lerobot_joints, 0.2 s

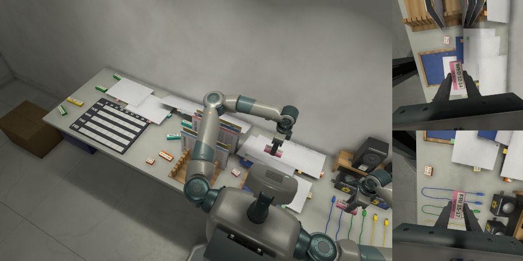R joints 93 73 -83 129 97 -97 -32, 440 -384 189, 0 0 -100, 100 -4 0, 35. L joints 103 21 -82 108 -75 98 -1, 513 29 282, 0 0 -100, 100 0 0, 35. Torso joints 657. Base. Camera -371 29 1387, 57 29 -77, 47 -88 2
{"right_j1.pos": 93.0, "right_j2.pos": 73.3, "right_j3.pos": -82.9, "right_j4.pos": 128.9, "right_j5.pos": 97.0, "right_j6.pos": -97.3, "right_j7.pos": -31.9, "right_grip.pos": 27, "left_j1.pos": 102.5, "left_j2.pos": 20.7, "left_j3.pos": -81.7, "left_j4.pos": 107.7, "left_j5.pos": -74.9, "left_j6.pos": 98.5, "left_j7.pos": -1.1, "left_grip.pos": 27, "t1.pos": 656.8, "forward.pos": 0.0, "left.pos": 0.0, "turn_left.pos": 0.0}

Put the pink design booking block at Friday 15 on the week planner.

{"right_j1.pos": 94.7, "right_j2.pos": 73.0, "right_j3.pos": -81.7, "right_j4.pos": 128.5, "right_j5.pos": 99.1, "right_j6.pos": -99.2, "right_j7.pos": -31.6, "right_grip.pos": 20, "left_j1.pos": 102.5, "left_j2.pos": 20.7, "left_j3.pos": -81.7, "left_j4.pos": 107.8, "left_j5.pos": -74.9, "left_j6.pos": 98.5, "left_j7.pos": -1.1, "left_grip.pos": 19, "t1.pos": 656.9, "forward.pos": 0.0, "left.pos": 0.0, "turn_left.pos": 0.0}
